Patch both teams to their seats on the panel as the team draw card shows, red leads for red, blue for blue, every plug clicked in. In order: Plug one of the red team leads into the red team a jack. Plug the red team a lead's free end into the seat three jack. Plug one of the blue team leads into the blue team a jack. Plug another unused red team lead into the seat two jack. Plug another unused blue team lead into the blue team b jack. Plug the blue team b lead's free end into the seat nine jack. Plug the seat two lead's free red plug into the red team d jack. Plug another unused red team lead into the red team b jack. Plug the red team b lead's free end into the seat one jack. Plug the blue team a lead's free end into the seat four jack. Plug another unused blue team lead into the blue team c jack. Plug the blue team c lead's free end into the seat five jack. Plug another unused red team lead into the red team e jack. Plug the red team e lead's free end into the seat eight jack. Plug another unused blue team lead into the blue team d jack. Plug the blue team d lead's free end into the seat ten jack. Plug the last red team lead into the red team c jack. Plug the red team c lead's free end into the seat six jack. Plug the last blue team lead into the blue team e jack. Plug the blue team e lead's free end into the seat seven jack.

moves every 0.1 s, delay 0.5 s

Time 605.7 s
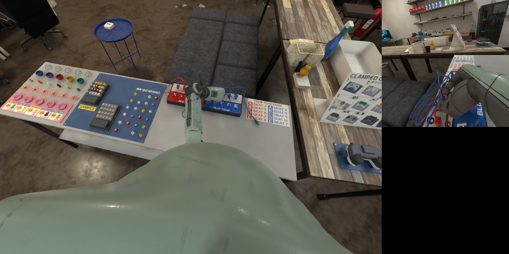C562 R542692416514575564597502476008t519538648i521576650m508552589r486548580e502651297

R504498501495498517500i500499500r499500500
R503498501496498514500t501501500
R503499500496498511500t500501500r499499500
R502499501497499507500
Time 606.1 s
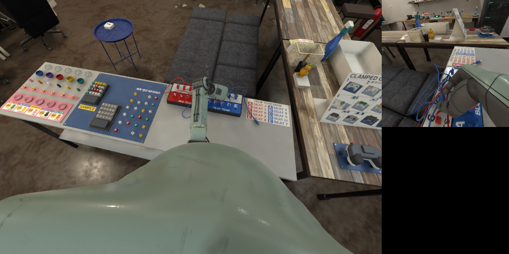C562 R542691416497580560595521478010t519536649i521577651m508552589r487549580e506649300

R501500501498499504500r500499499
hold
hold
Ri500500499
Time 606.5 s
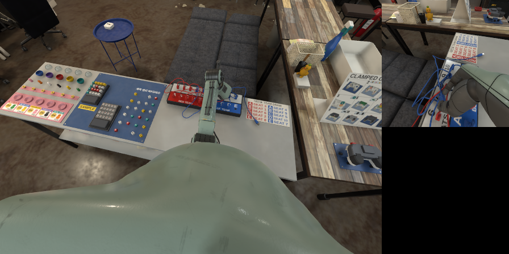C562 R542690416475581553588542477009t520536649i521576651m508552589r487549580e512645305

Rr500501500
hold
hold
hold
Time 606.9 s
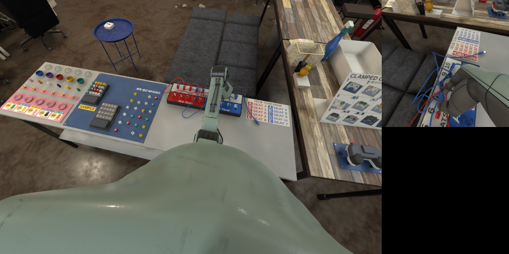C562 R543690416469580551585547477008t520537649i521575650m508552589r486548580e514643308

Rr500500501
Rt498486500
hold
hold
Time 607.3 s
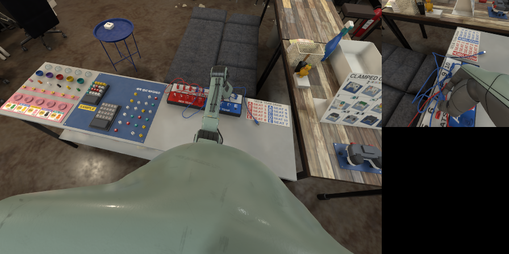C562 R543690416469580551585547477007t520537649i521574649m508552589r487548579e514643308

hold
hold
hold
hold
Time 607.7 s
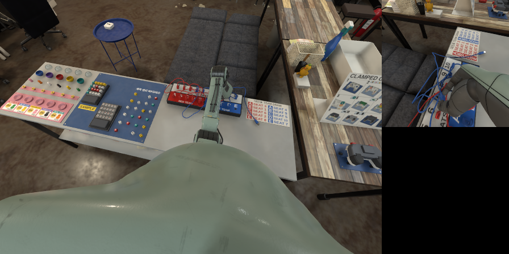C562 R543690416469580551585547477009t520535649i521574649m508552589r487548580e514643308

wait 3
R501501500498501501500t502507500
R501502500496502502500t502509500
R502503501493504502500i500502501
R502504502491505503500t501507500
R501506502489506504500t500502499
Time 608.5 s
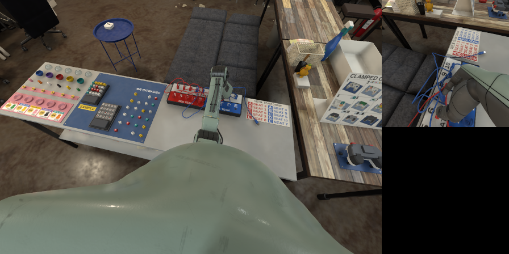C562 R543690416469580551585547477021t518523649i521574649m508552589r487548580e514643308

R501507502489506504500t501511498i501492498m500500499r500500498
R500507502490505503500t501515496i502487496m500500496r500500496
R500507502491504503500t500508498i500494498
R499506502494503502500t499496501i498509502m500500502r500500502
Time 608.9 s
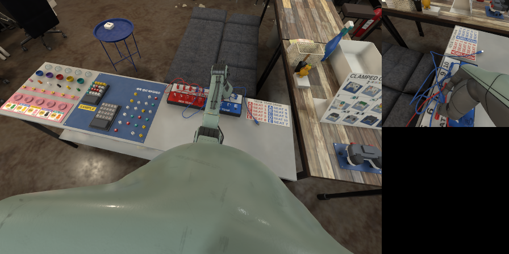C562 R543691416469583547583548471014t519531649i521574649m508552589r487548580e515640311

R499504501497502501500t499492503i498514504m500500503
R499504501498501501500t499492503i497516504r500500503
Rt500497501i498514503m500500501
Rt500501500i498513502
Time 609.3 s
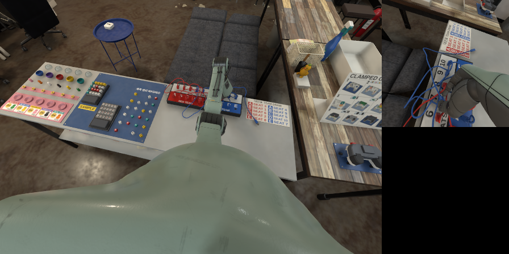C562 R544694417468588536577546457000t520541647i522567648m508552588r487548578e518629322

Ri498513502
Ri498513502
Ri498513502
Ri498513502
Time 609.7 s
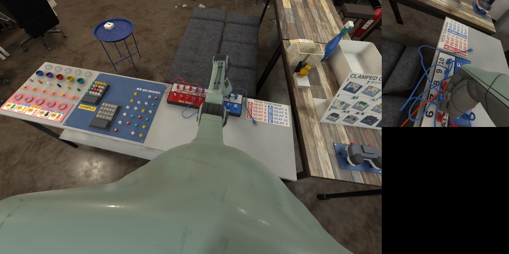C562 R543695417467589531575545451007t519536649i521571649m508553589r487548580e519623327

Ri498513501
R503504499i498513501
Ri498513501
R502502500500498500500i498514502
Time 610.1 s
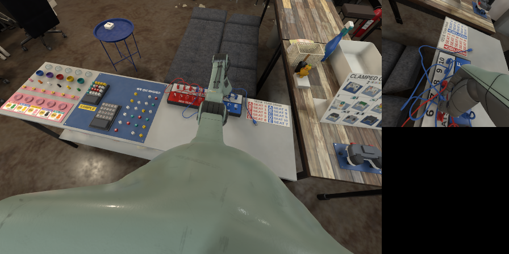C562 R543694418467589531575544451007t519537649i521573650m508552590r487548580e519622328

R500501500500496500500
R500501501499491499500
R501502501498485498500
R502503503498481498500
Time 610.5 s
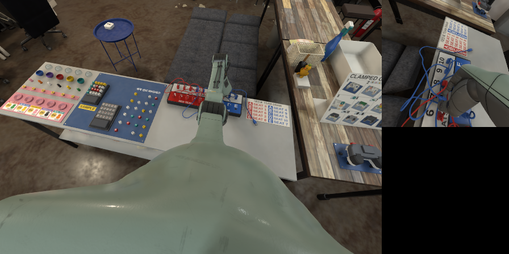C562 R543694418467589531575544451008t519537649i521574650m508553590r487548580e519622328

R502504504498481498500i499508500
R502505504498483498500t500500499
R502506504499485498500i499507500
R503506506500489499500t499499499i499507501
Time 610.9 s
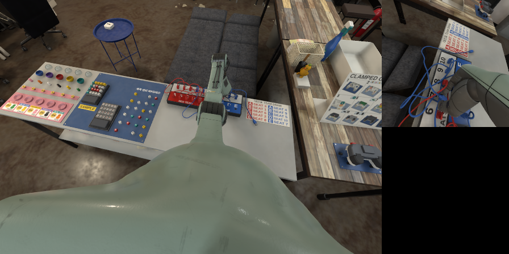C562 R542694417466590527579543456010t519537649i520578651m508553590r487548580e518622328

R503506507501493500500t499502499i500502500
R503506507501495501500t500513497i502489497m500500497r500500498
Rt502524492i504478492m500499496r500500496
Rt503528489i505474489
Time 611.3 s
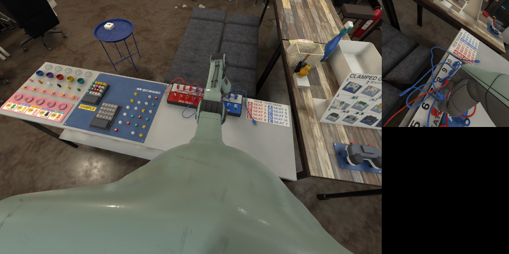C562 R541695417464592514589538475009t520537649i520578650m508553590r487548580e517622329

Rt502517494i503485494m500500496r500500496
R498501504t501505499i501495499m500500496r500500497
Rt500498501i499501501m500500496r500500497
Rt499484504i497513504m500499504r500500505
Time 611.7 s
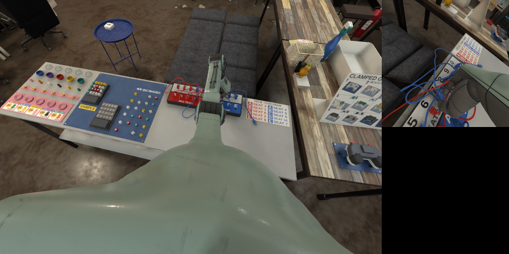C562 R541695417466593511592536482000t520544647i522570648m508552588r487548579e517622329

Ri497514504r500500506
Ri497515504
R502502503i498513503m500501502
Rt500495501m500501502
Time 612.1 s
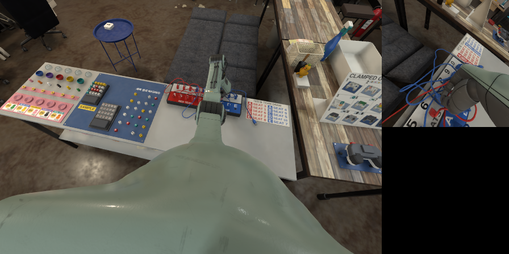C562 R541696417465593511592537483000t520552645i523564646m508552584r487548574e517622329

hold
Ri499508500
Rt501496501
hold
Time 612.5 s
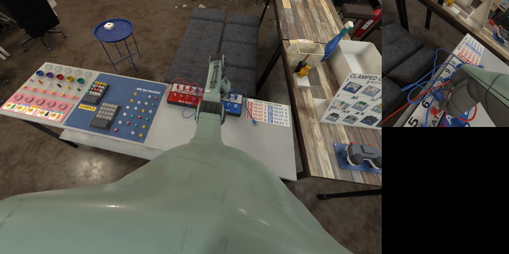C562 R541695418465593511592537484004t519540648i521573650m508551587r487548579e517622329

Rt501496501
Ri499510501
hold
hold
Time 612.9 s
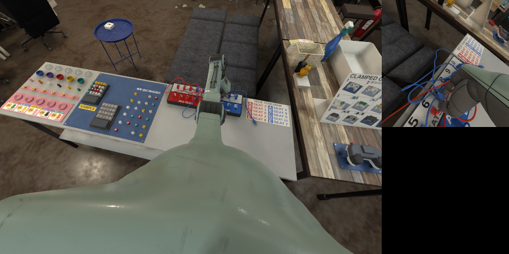C562 R541695418465593511592536484007t519537648i521575650m508552589r487548579e517622328

hold
R502501501501501499500i498511502
R500499499502503496500
R498499499504506492500
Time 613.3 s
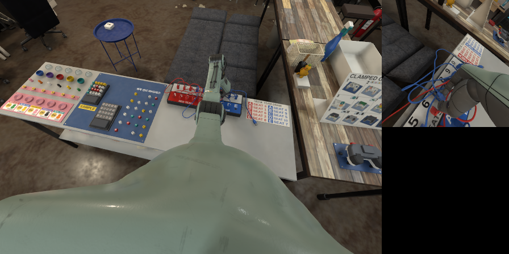C562 R541695418465593511592536484008t519536649i521575650m508552589r487548579e517622328

R498500499506508489500
R498500499506509488500i499505501
R498501499506509487500i499503500
R496504499506509487500t500498500i500501500
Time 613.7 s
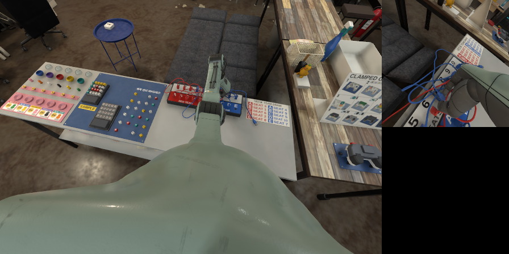C562 R541695417466593512592535483009t519536649i521576650m508552589r487548579e516623328

R496505499505508488500i500499499
R497506499504507491500i500499500
R498508499503505493500i500498500
R498508500501503496500t499504499i501492498m500500499
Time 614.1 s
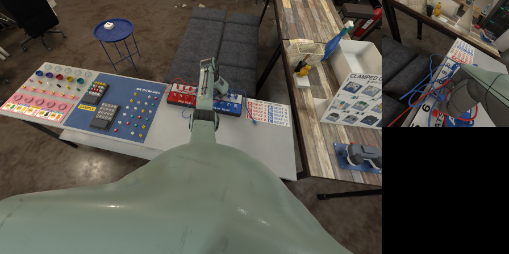C562 R540695417486596523594520473012t520536649i520582651m508552589r487548579e508630322

R499507500500501498500t500513496i503483495m500500497r500500497
R499506500t500518495i503480494m500500496r500500496
R500505499t500513496i502487496m500500496
R501503499t500510497i501490497m500500496r500500497
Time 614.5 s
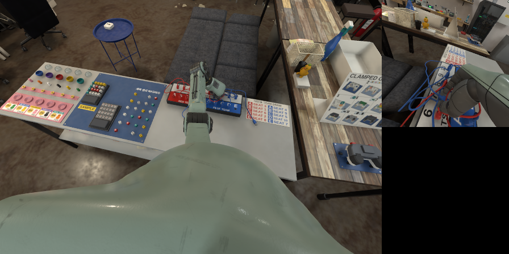C562 R540697417503595530593509463011t521537649i520580651m508552589r487548579e505631322

Rt500507498i501492498m500500496r500500497
Rt500505499i501495499m500500496r500500497
Rt499503500i500497500m500500496r500501497
Rt499501500i500498500m500500496r500501497
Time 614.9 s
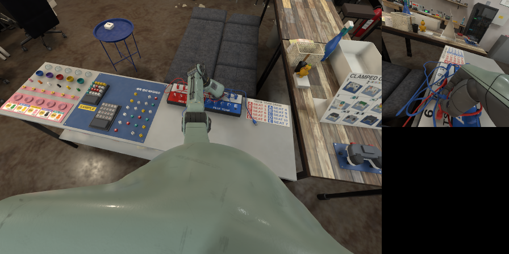C562 R540698417508595532592506461000t521543647i522571649m508552586r487548576e503631322

Ri500498500m500501498
Rt499501500m500501500r500501500
Rt499501500i500499500m500500503r500500502
Rt499503499i500497499m500499504r500500503
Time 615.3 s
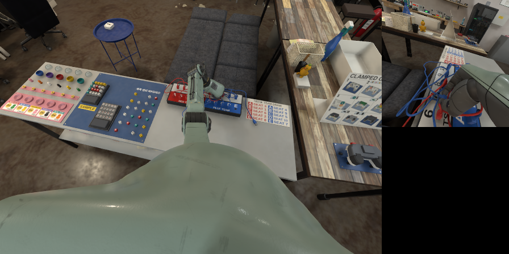C562 R540698417508595532592506461001t521542647i521571649m508552582r487548573e503631322

Rt500510497i502490497
Rt501518495i503483494m500500499r500500499
Rt501520494i503480493m500501497r500501497
Rm500500496
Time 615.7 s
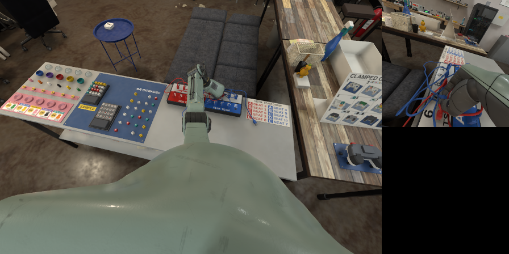C562 R540698417508595532592505461002t521541648i521572650m508553579r487550571e503631322

Rt501519493m500500497r500501497
Rt501520493i503480493m500501497r500501497
R500501500
R500498500501500500500
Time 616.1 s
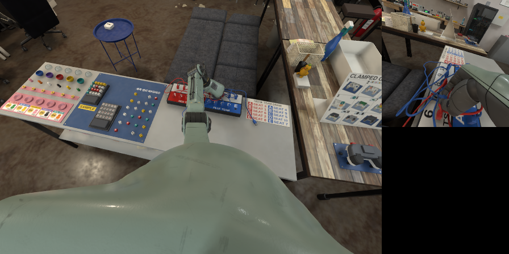C562 R540698417508595532592505461000t521542648i522571650m508552582r487550573e503631322

R500495500506500499500
R500492499512500497500t502520493i504479492m500500499
R500487499516500496500
R500482499518500496500
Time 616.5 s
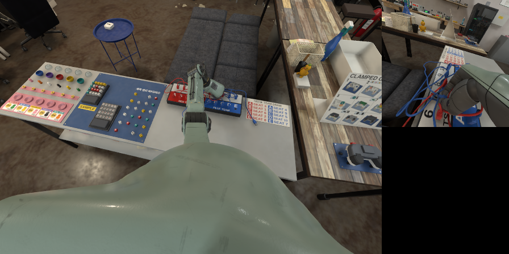C562 R540698417508595532592505461000t520543648i521571650m508553578r487551569e503631322

R501478499519500496500
R501476500518500496500
R501474501517500496500
R502473502516501496500
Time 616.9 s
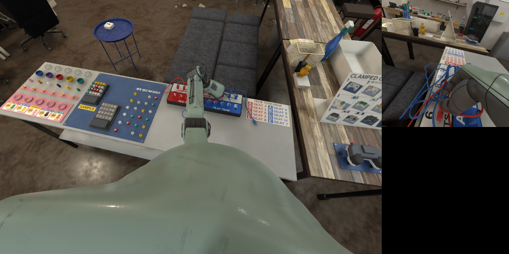C562 R540696417510591540592507462000t519543648i521571650m508554577r487551568e503637316

R503472503511501497500
R503472503507500498500
R504477501
R503484499
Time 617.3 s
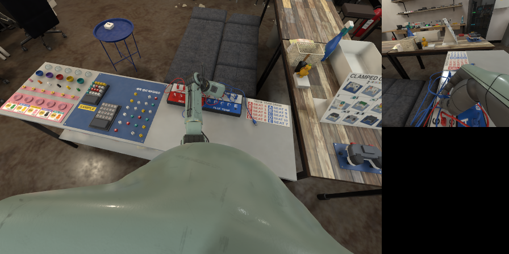C562 R541686418515576564593512464000t519544648i522571650m508554576r487551568e502647304

R502492500
R501498500
R500500500
hold
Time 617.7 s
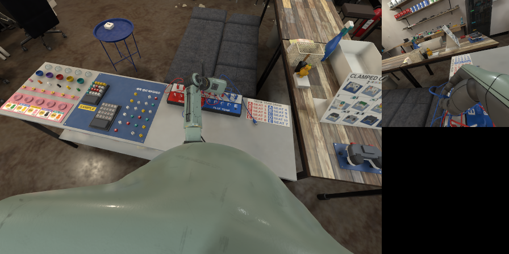C562 R542672419518562576593514466000t519544648i522571650m508554576r487551568e501649299

R502499499
R509496495
R518494489
R526492484t502518494i502480493
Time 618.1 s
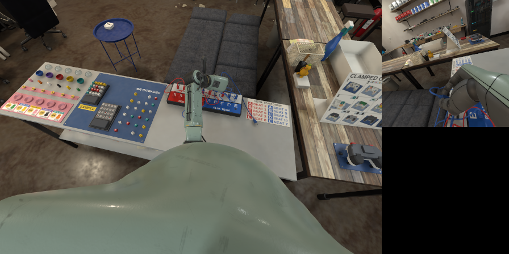C562 R543668419519562576593514466000t519544648i522571650m508554576r487551568e502649300

R532490480
R532491476
R530494471
R527498467
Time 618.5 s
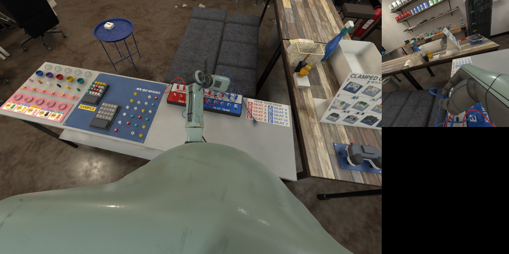C562 R546667418519562576593514466000t519544648i522571650m508554576r487551568e502650299

R524501465
R521504463
R519505462i503481493
R517506462497499500500
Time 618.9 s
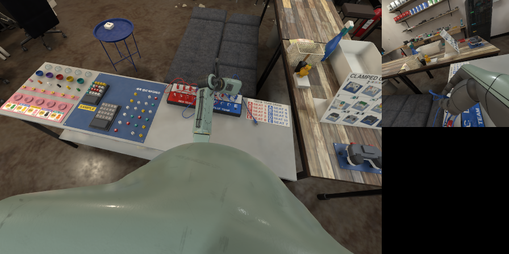C562 R559663408518562576593514466000t519543648i521571650m508554576r487551568e507653292

R516507462493497500500
R515509462491496500500
R513511462489496500500
R511512462487495499500
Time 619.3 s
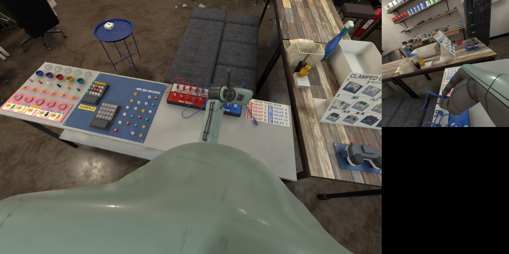C562 R570664391518562576593514466000t519543648i521571650m508554576r487551568e509658280

R510514463486494500500
R508516464485494500500
R506517465485494500500
R504519465485494500500
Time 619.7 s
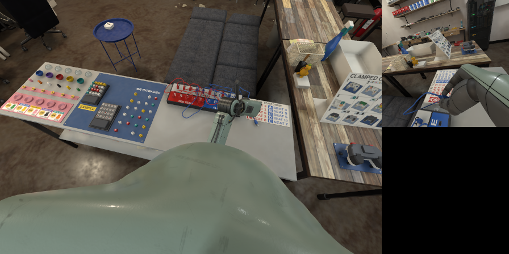C562 R576668374514570570595511470000t519543648i521571650m508554576r487551568e509661268

R503521466485494500500
R501522467485494500500
R500523467485495500500
R500524468486495500500
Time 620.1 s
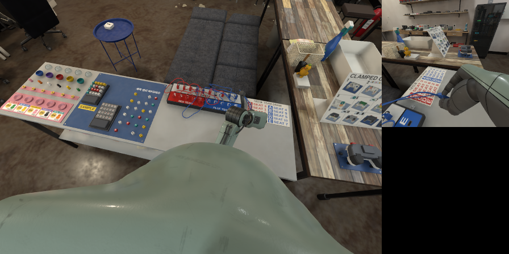C562 R580675357508584554597505477000t519543648i521571650m508554576r487551568e508663260

R500526469487495500500
R500527471489495500500
R499528475491496500500
R499527482494498500500
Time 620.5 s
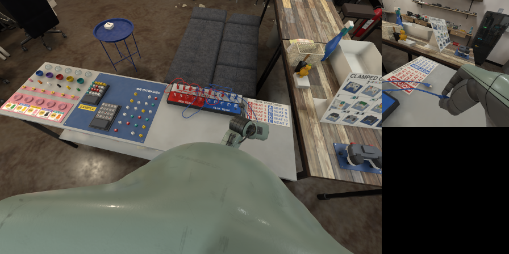C562 R580685340504594534599501486000t519543648i521571650m508554576r487551568e505664254

R499524489497499500500
R499519494498500500500t501518494
R499513497
R500506500500500500500
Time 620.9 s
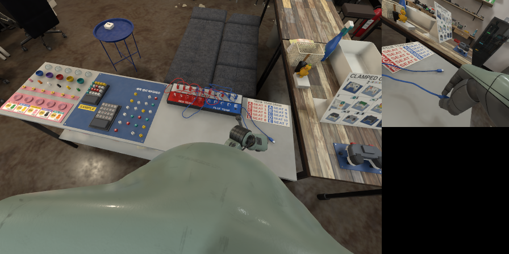C562 R580697326501599517600500494000t519543648i521571650m508554576r487551568e501664247

R500502500
hold
hold
R500500500
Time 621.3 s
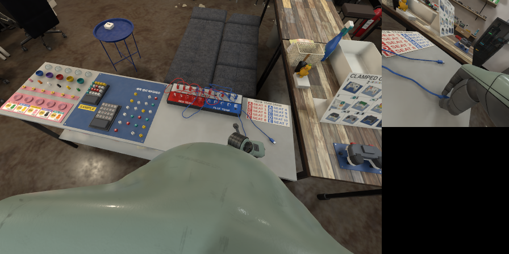C562 R580707321501599512600500496000t519543648i521571650m508554576r487551568e498664243

hold
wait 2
Rt502515495i503485494
Rt501506498i501494498
Rt500499500i500501500
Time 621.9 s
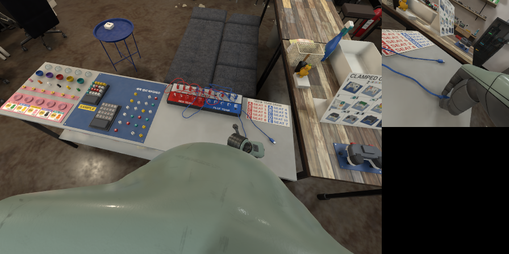C562 R580708321501599512600500496000t518543648i521570650m508554576r487551568e498664243

hold
Ri500501500
Rt500499500
Rt500498500i499503500
Rt501494500i499506500m500500502r500499503
Rt502494500i499507500m500496505r500499506
